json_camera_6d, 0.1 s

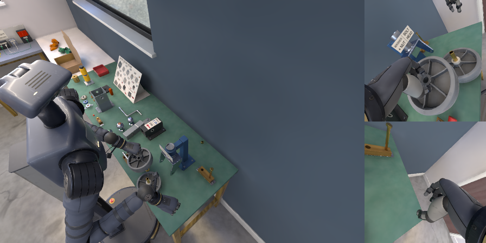R -58 450 960, 1 65 76, 99 12 -12, 28, tips 15 17 124, 15 76 125, 6 44 75, -10 40 66, -22 40 60. L -278 235 1158, 20 66 73, -97 2 25, 15, tips 15 -27 124, 15 -69 126, 6 -46 63, -10 -43 56, -22 -42 50. Base. Camera 1178, -2 -65 -76
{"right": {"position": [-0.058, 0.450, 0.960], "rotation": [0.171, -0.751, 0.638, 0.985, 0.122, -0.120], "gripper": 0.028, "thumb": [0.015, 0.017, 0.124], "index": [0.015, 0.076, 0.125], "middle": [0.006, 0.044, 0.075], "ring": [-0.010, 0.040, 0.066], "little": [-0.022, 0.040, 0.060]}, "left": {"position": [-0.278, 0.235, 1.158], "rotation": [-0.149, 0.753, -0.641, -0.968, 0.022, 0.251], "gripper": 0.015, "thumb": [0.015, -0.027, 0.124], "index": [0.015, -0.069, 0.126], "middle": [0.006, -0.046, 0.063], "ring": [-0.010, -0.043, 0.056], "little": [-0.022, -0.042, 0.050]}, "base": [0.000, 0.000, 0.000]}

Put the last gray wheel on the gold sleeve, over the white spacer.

{"right": {"position": [-0.057, 0.450, 0.961], "rotation": [0.169, -0.751, 0.639, 0.985, 0.120, -0.120], "gripper": 0.028, "thumb": [0.015, 0.017, 0.124], "index": [0.015, 0.076, 0.125], "middle": [0.006, 0.044, 0.074], "ring": [-0.010, 0.040, 0.066], "little": [-0.021, 0.040, 0.060]}, "left": {"position": [-0.264, 0.259, 1.114], "rotation": [-0.156, 0.755, -0.637, -0.959, 0.038, 0.281], "gripper": 0.001, "thumb": [0.020, -0.068, 0.104], "index": [0.024, -0.023, 0.102], "middle": [0.006, -0.045, 0.063], "ring": [-0.010, -0.043, 0.056], "little": [-0.021, -0.042, 0.051]}, "base": [0.000, 0.000, 0.000]}
